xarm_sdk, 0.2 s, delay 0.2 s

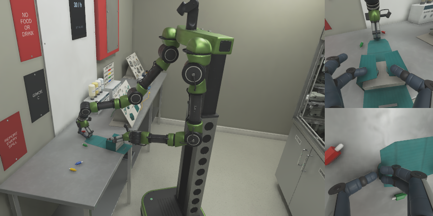R 638 -242 855, -22 16 -96, -75 60 28, 6, tips 0 -12 130, 12 11 131, -12 11 131. L 448 -90 926, 70 -59 -41, -69 -70 -17, 66, tips 0 31 129, 12 -74 140, -12 -30 130. Base. Camera 578 1271 1780, -28 -87 -41, -96 28 7
right.set_servo_cartesian([638.3, -241.6, 854.5, 163.9, -0.5, -128.4])
right.set_gripper_position(42)
right.move_thumb(0.0, -12.5, 129.8)
right.move_index(11.5, 10.9, 130.6)
right.move_middle(-11.5, 10.9, 130.6)
left.set_servo_cartesian([447.7, -90.0, 925.9, -157.7, -63.4, -64.7])
left.set_gripper_position(446)
left.move_thumb(0.0, 31.3, 128.8)
left.move_index(11.5, -73.6, 140.3)
left.move_middle(-11.5, -30.4, 130.0)
base.move(0.0, 0.0, 0.0)

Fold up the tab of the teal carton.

right.set_servo_cartesian([635.7, -239.8, 852.8, 164.0, -0.5, -128.4])
right.set_gripper_position(36)
right.move_thumb(0.0, -11.9, 129.2)
right.move_index(11.5, 10.6, 130.9)
right.move_middle(-11.5, 11.4, 131.2)
left.set_servo_cartesian([447.3, -89.8, 920.6, -158.3, -63.1, -64.3])
left.set_gripper_position(445)
left.move_thumb(0.0, 31.6, 129.3)
left.move_index(11.5, -73.5, 140.4)
base.move(0.1, 0.1, 0.0)
